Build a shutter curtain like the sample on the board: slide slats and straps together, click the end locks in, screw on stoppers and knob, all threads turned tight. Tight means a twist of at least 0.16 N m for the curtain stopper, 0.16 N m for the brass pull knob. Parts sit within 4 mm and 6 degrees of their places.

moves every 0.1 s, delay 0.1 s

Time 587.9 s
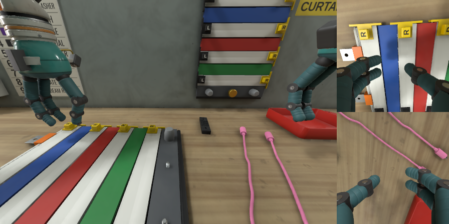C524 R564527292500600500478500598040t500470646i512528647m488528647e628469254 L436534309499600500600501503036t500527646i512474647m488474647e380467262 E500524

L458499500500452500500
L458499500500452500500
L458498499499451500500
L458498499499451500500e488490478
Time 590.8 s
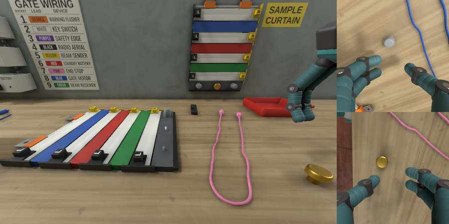C524 R564527292500600500478500598040t500470646i512528647m488528647e627470255 L370532307500600500413500549036t500527646i512474647m488474647e365459235 E500524

B490500499
hold
hold
hold
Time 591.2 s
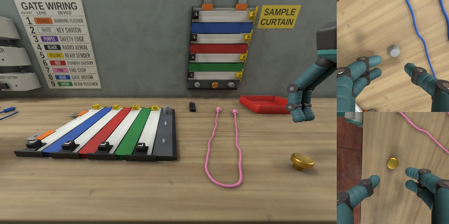C524 R564527292500600500478500598040t500470646i512528647m488528647e627469254 L370532307500600500413500549036t500527646i512474647m488474647e365459234 E500524

hold
hold
hold
hold
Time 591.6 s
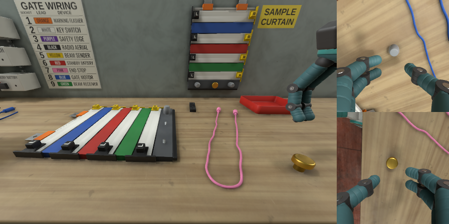C524 R564527292500600500478500598040t500470646i512528647m488528647e627469254 L370532307500600500413500549036t500527646i512474647m488474647e365459234 E500524

hold
hold
L498509498
L495519497
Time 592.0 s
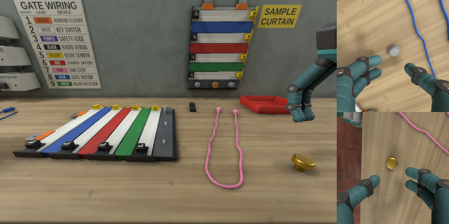C524 R564527292500600500478500598040t500470646i512528647m488528647e627469254 L370534307500600500413500549036t500527646i512474647m488474647e365460234 E500524

L495522497
L496520497
L498518498
L499516499
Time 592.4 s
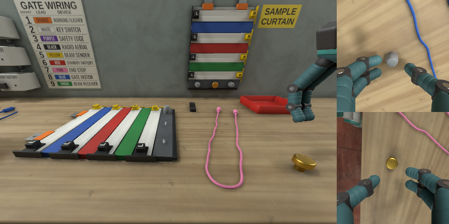C524 R564527292500600500478500598040t500470646i512528647m488528647e627469254 L368543305500600500413500549036t500527646i512474647m488474647e365462234 E500524

L500514500
L500512500
L500507500
hold
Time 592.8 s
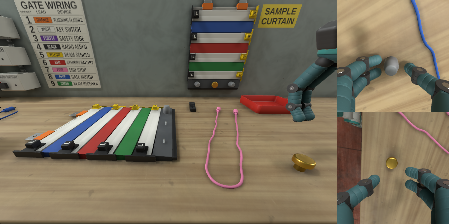C524 R564527292500600500478500598040t500470646i512528647m488528647e627469254 L368548305500600500413500549036t500527646i512474647m488474647e365464235 E500524

hold
L500500500t500496500i500505500m500505500
Lt500495500
Lt500495500i500506500m500505500
Lt500495500i500506500m500506500
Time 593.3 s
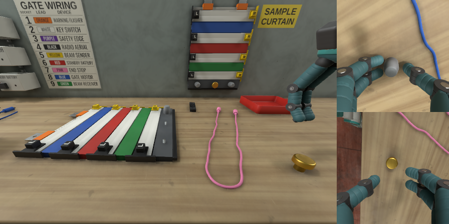C524 R564527292500600500478500598040t500470646i512528647m488528647e627469254 L368548305500600500413500549027t500523645i512479647m488478647e365464235 E500524

Lt500495500i500506500m500506500
Lt500495500i500506500m500506500
Lt500495500i500506500m500506500
Lt500499500i500506500m500506500
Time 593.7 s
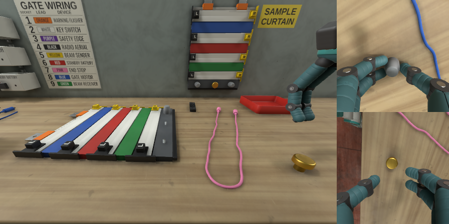C524 R564527292500600500478500598040t500470646i512528647m488528647e627469254 L368547305500600500413500549017t500518646i512485647m488484647e365464235 E500524

Lt500497499i500502499m500503499
Lt500493497i500504498m500504498
Lt500488496i500506497m500506497
Lt500489496
Lt500489496i500508497m500508497
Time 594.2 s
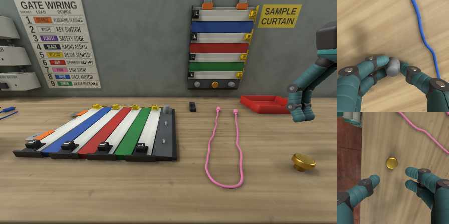C524 R564527292500600500478500598040t500470646i512528647m488528647e627469254 L368548305500600500413500549015t500517645i512486647m488485647e365464235 E500524

hold
hold
L500490500
L501480500
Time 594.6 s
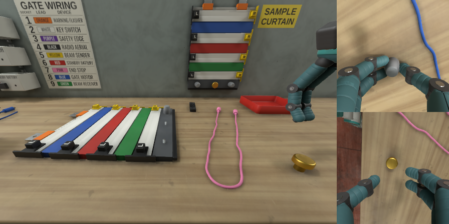C524 R564527292500600500478500598040t500470646i512528647m488528647e627469254 L368545305500600500413500549015t500517645i512486647m488485647e365464235 E500524

L508478500500499500500
L519483500
L533489501500498500500
L546494502499497500500
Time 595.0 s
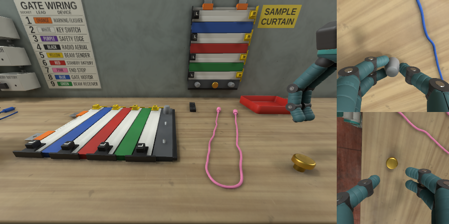C524 R564527292500600500478500598040t500470646i512528647m488528647e627469254 L377538306500600500412500547015t500517645i512486647m488485647e365461235 E500524

L552497501499496500500
L554497501500496500500
L555496501500497500500e508501519
L556496501499497499500
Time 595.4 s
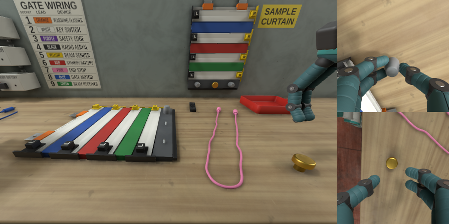C524 R564527292500600500478500598040t500470646i512528647m488528647e627469254 L403537307500600500409500542015t500517645i512486647m488485647e368462242 E500524

L555497502499496500500
L555498502500496500500
L555498501500496499500
L555499501500496499500
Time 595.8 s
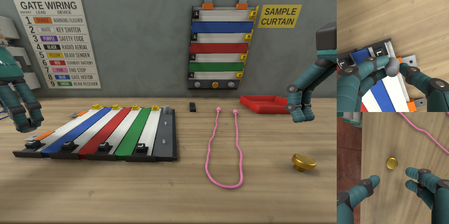C524 R564527292500600500478500598040t500470646i512528647m488528647e627469254 L425536308500600500407500537015t500517645i512486647m488485647e374466254 E500524

L555500501500496500500
L555499502500496500500
L555499501500497500500e533504533
L555499502500497500500
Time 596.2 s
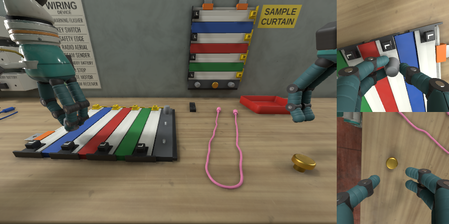C524 R564527292500600500478500598040t500470646i512528647m488528647e627469254 L449536309500600500405500532015t500517645i512486647m488485647e387469269 E500524

L555499502500496499500
L555500501500496499500
L554500501500496500500
L555499501500496500500
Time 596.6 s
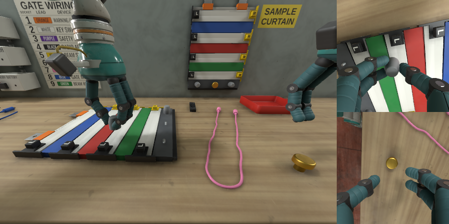C524 R564527292500600500478500598040t500470646i512528647m488528647e627469254 L477535310500600500403500525015t500517645i512486647m488485647e405471281 E500524

L553499501500497500500
L548500501500497500500
L537500501
L524499501500499499500
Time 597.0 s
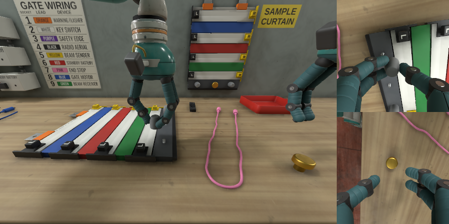C524 R564527292500600500478500598040t500470646i512528647m488528647e627469254 L494535310500600500402500522015t500517645i512486647m488485647e424473288 E500524

L511499500500499499500
L503500500
hold
hold
L498506497500494500500
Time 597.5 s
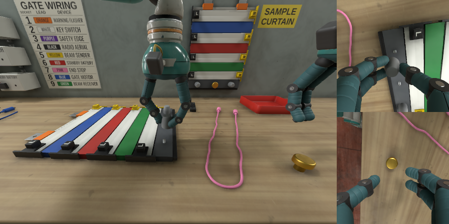C524 R564527292500600500478500598040t500470646i512528647m488528647e627469254 L497535311500600500402500521015t500517645i512486647m488485647e426473289 E500524

L496512494500487500500
L495513494500487500500
L496510496500490500500
L498509497500494500500
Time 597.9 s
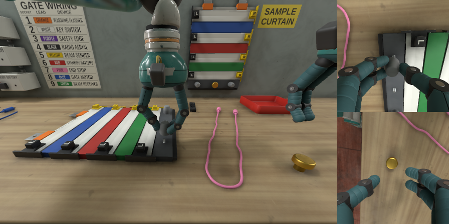C524 R564527292500600500478500598040t500470646i512528647m488528647e627469254 L496539309500600500400500506015t500517645i512486647m488485647e424476288 E500524

L499508499
L500507500
L500506500
hold
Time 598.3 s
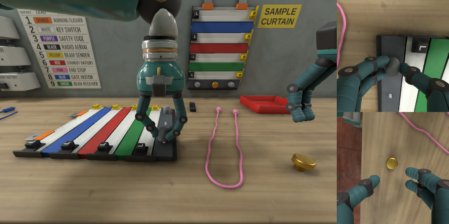C524 R564527292500600500478500598040t500470646i512528647m488528647e627469254 L496542308501600500400501502014t500517645i512486647m488485647e424477288 E500524

hold
hold
hold
L500500499
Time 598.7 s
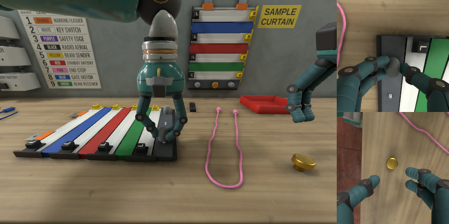C524 R564527292500600500478500598040t500470646i512528647m488528647e627470254 L496542308501600500400501502014t500517645i512486646m488486646e424477288 E500524

L500495499
L500491500
L500488501500501500500
L500488503500505500500
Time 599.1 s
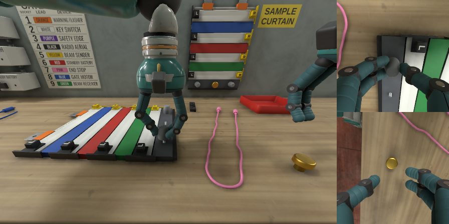C524 R564527292500600500478500598040t500470646i512528647m488528647e627469254 L495540308501600500400501502015t500517645i512486647m488485647e424475288 E500524

L501490505500509501500
L501492507500512500500
L501495508500513500500
L501497505500508500500
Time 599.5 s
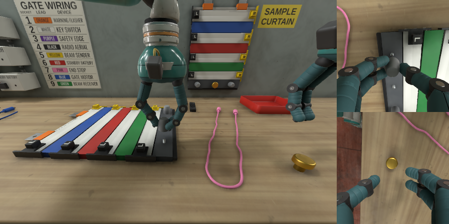C524 R564527292500600500478500598040t500470646i512528647m488528647e627469254 L496536311500600500401500517015t500517645i512486647m488485647e425473288 E500524

hold
L500500500
hold
L499502499500499500500
L499506496500493500500
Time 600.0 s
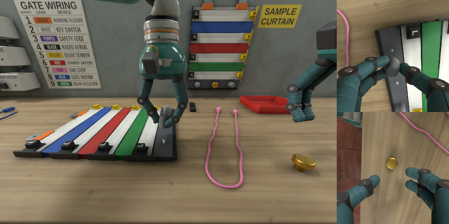C524 R564527292500600500478500598040t500470646i512528647m488528647e627469254 L496535311500600500402500521015t500517645i512486647m488485647e425473288 E500524

L500511493500487500500
L500512493500486500500
L500511494500489500500
L499509496500494500500
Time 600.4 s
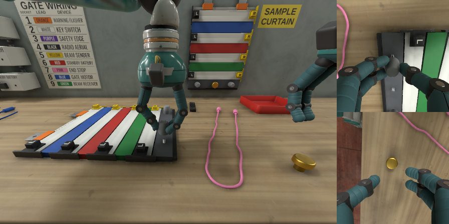C524 R564527292500600500478500598040t500470646i512528647m488528647e627469254 L496540308500600500400500502015t500517645i512486647m488485647e424476288 E500524

L500508498e500500500
L500507500
L500505501
L500504500
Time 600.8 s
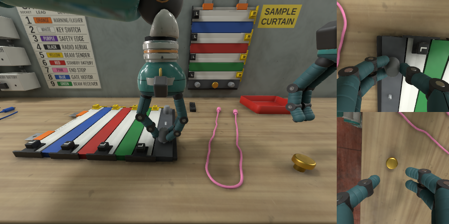C524 R564527292500600500478500598040t500470646i512528647m488528647e627469254 L496543308500600500400500501015t500517645i512486647m488485647e424476288 E500524

hold
hold
hold
L500501500
L500502500500504500500t500489496m500508497
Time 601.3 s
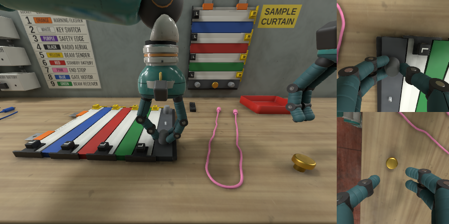C524 R564527292500600500478500598040t500470646i512528647m488528647e627469254 L496544308500600500400500501015t500517645i512486647m488485647e424477288 E500524

L500502500500523500500
L500502500500543500500i500508497
L500502500500553500500
L500502500500556500500
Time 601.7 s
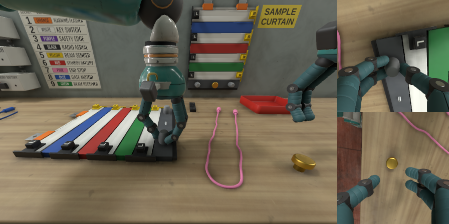C524 R564527292500600500478500598040t500470646i512528647m488528647e627469254 L496544308500600500410500543014t500517645i512486647m488486646e425476288 E500524

L500502500501556500500
L500502500501556500500
L500502500500556500500
L500502499500556500500
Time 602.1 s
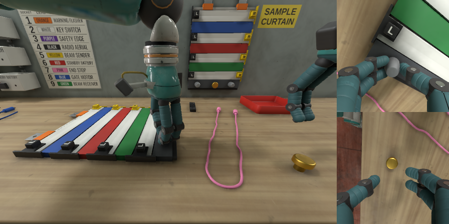C524 R564527292500600500478500598040t500470646i512528647m488528647e627469254 L496544308500600500472500596014t500517645i512486647m488486646e425476288 E500524

L500502499500556500500
L500502499500556500500
L500502499500556500500
L500502499500555500500e500496500
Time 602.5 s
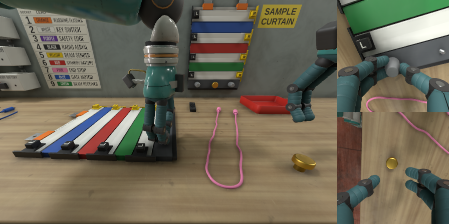C524 R564527292500600500478500598040t500470646i512528647m488528647e627469254 L496544308500600500552500585014t500517645i512486646m488486646e425476288 E500524

L500502499501555500500
L499502499501556500500
L499502499500556500500
L499502499500556500500
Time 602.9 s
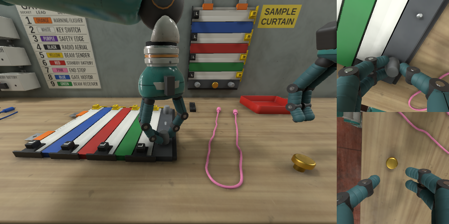C524 R564527292500600500478500598040t500470646i512528647m488528647e627469254 L496544308500600501598500518014t500517645i512486646m488486646e425474288 E500524

L499502499500556500500
L499502499500555500500
L499502499500556500500
L499502499500556500500
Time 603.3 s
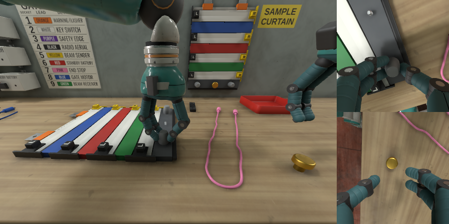C524 R564527292500600500478500598040t500470646i512528647m488528647e627469254 L496544308500600500580500440014t500517645i512486646m488486646e425474288 E500524

L499502500500555500500
L499502500500555500500e500497500
L499502500501556500500
L499502500501556500500
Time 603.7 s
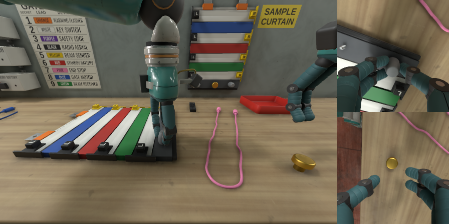C524 R564527292500600500478500598040t500470646i512528647m488528647e627469254 L496544308500600500498500400014t500517645i512486646m488486646e425473288 E500524

L499502500500556500500
L499502500500556500500
L499502500500555500500
L499502501500552500500t500491497i500506498m500505499
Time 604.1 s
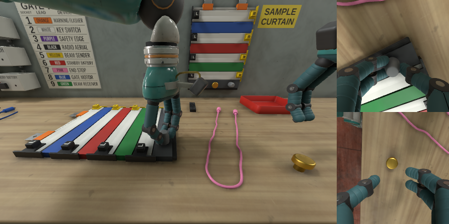C524 R564527292500600500478500598040t500470646i512528647m488528647e627469254 L496544308500600500425500434014t500517645i512486646m488486646e425473288 E500524

L499502501500533500500t500497499i500502499m500502499
L500502500500512500500t500501500i500499500m500499500
Lt500502500i500498500m500498500
Lt500503500i500497500m500497500
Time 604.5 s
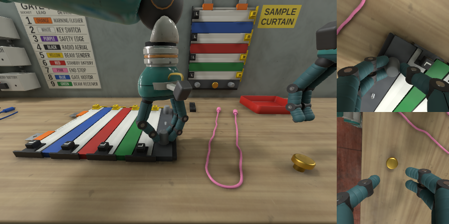C524 R564527292500600500478500598040t500470646i512528647m488528647e627469254 L496544308500600500409500459017t500519646i512485647m488485646e425473288 E500524

Lt500503500i500496500m500496500
Lt500503500
Lt500501500i500497500m500497500
hold
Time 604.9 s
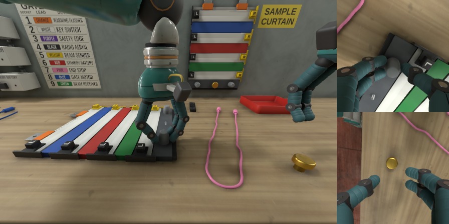C524 R564527292500600500478500598040t500470646i512528647m488528647e627469254 L496544308500600500409500459025t500522646i512481647m488481646e425474288 E500524

L499500500500488500500i500498500
L499500499500466500500
L499500499499451500500
L500501499499446500500e501498500
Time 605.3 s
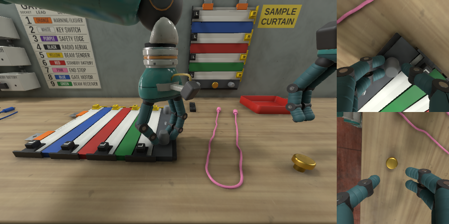C524 R564527292500600500478500598040t500470646i512528647m488528647e627469254 L495544308500600500435500424025t500522646i512479647m488480646e425474288 E500524

L501500500500445500500
L501500500500446500500
L501501500499446500500
L501500500499445500500
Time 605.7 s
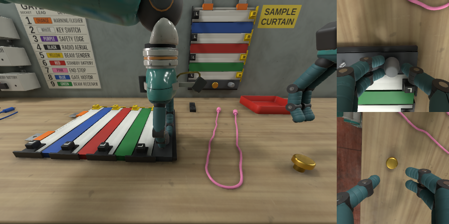C524 R564527292500600500478500598040t500470646i512528647m488528647e627469254 L496545308500600500512500401026t500522646i512479647m488480646e425474288 E500524

L501500500499445501500
L501500500499445501500
L501500501500445500500
L500500501500446500500
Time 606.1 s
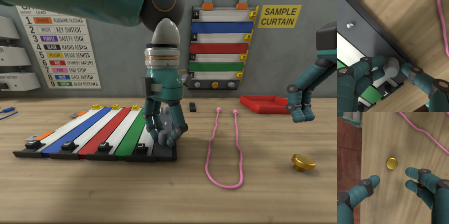C524 R564527292500600500478500598040t500470646i512528647m488528647e627469254 L496545308500600500581500442026t500522646i512479647m488480646e425474288 E500524

L500500501500445500500
L500500501500445500500
L500500501499445500500
L500500501499446501500
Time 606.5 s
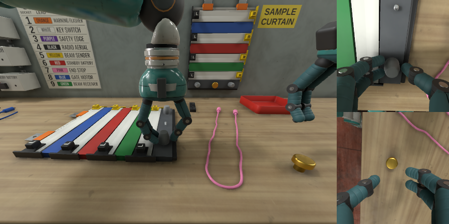C524 R564527292500600500478500598040t500470646i512528647m488528647e627469254 L496545308500600500595500531026t500522646i512479647m488480646e425475288 E500524

L500500501499446501500
L499500501500445500500
L499500500500445500500
L499500500500446500500e500498500
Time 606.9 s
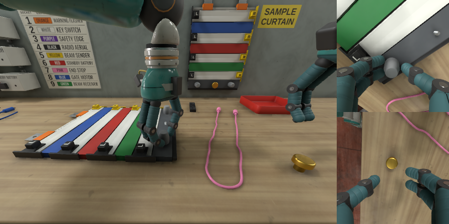C524 R564527292500600500478500598040t500470646i512528647m488528647e627469254 L496545308500600500551500586026t500522646i512479647m488480646e425476288 E500524

L499500500499445501500
L499500501499445500500
L499501500500446500500
L499500500500446500500
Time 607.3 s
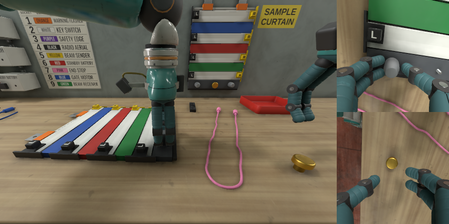C524 R564527292500600500478500598040t500470646i512528647m488528647e627470254 L495545308500600500471500596026t500522646i512479647m488480646e425476288 E500524

L500500499499445500500t500495500i500505500m500504500
L500500499499445500500
L499500499499446501500t500495500i500505500m500504500
L499500499499446501500i500502500m500505500
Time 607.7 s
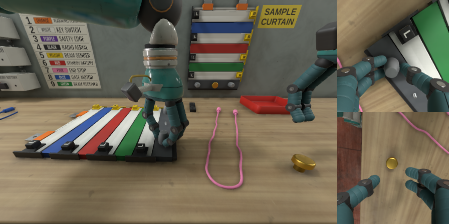C524 R564527292500600500478500598040t500470646i512528647m488528647e627469254 L495545308500600500406500534018t500518646i512483647m488482647e424477288 E500524

L500500500500458500500t500496499i500503499m500503499
L500500500500480500500t500493497i500505498m500506498
L500500501500507500500t500489495i500508497m500508496
L500500501500534500500
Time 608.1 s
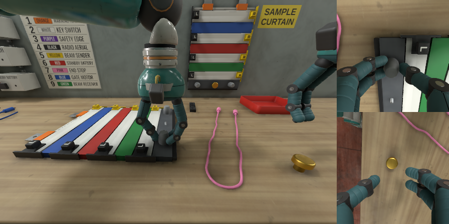C524 R564527292500600500478500598040t500470646i512528647m488528647e627470254 L495545308500600500401500514016t500517645i512484646m488483646e424478288 E500524

L500500501501550500500t500489496i500508497m500509497
L500500501501555499500
L501500501500555499500
L501500501500555500500e502494501
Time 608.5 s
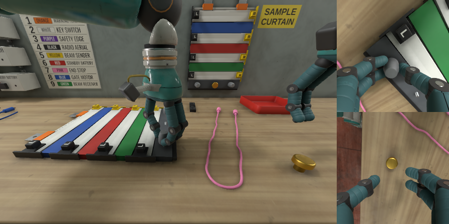C524 R564527292500600500478500598040t500470646i512528647m488528647e627469254 L495545308500600500440500580016t500516645i512484646m488483646e424477288 E500524

L501500500501555500500
L501500500501555500500
L501500500500555500500
L501500499500555500500
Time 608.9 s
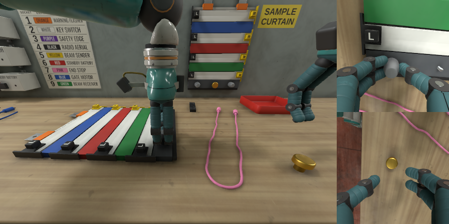C524 R564527292500600500478500598040t500470646i512528647m488528647e627469254 L496545309500600500529500596016t500516645i512484646m488483646e425476288 E500524

L501500499501555500500
L501500499501555500500
L501500499500556499500
L500500499500556499500
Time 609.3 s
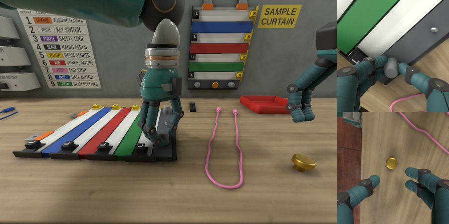C524 R564527292500600500478500598040t500470646i512528647m488528647e627469254 L496545308500600500586500552016t500516645i512484646m488483646e425475288 E500524

L500500499501555500500
L500500499501555500500
L500500499500555500500
L499500499500555500500e500496500
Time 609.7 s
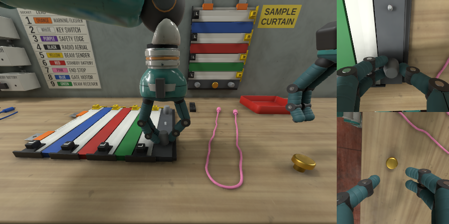C524 R564527292500600500478500598040t500470646i512528647m488528647e627469254 L496545308500600500596500471016t500516645i512484646m488484646e426475288 E500524

L499500499500555500500
L499500499500555499500
L499500499500555499500
L499500500501555500500
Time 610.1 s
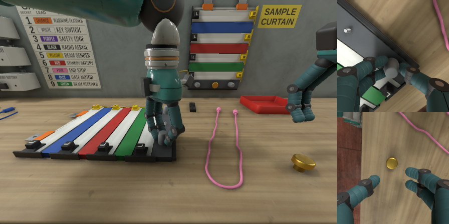C524 R564527292500600500478500598040t500470646i512528647m488528647e627469254 L496545307500600500543500410016t500516645i512484646m488483646e425474288 E500524

L499501500501556500500
L499500500500555500500
L499500501500555500500
L499501501500555499500
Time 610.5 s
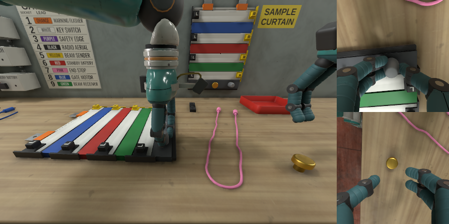C524 R564527292500600500478500598040t500470646i512528647m488528647e627470254 L496545307500600500453500412016t500517645i512484646m488484646e425474288 E500524

L499500501500555499500e499496500
L499500501501556500500
L500501501501543500500t500495498i500504499m500504499
L500500501500521500500t500501500i500501500m500501500
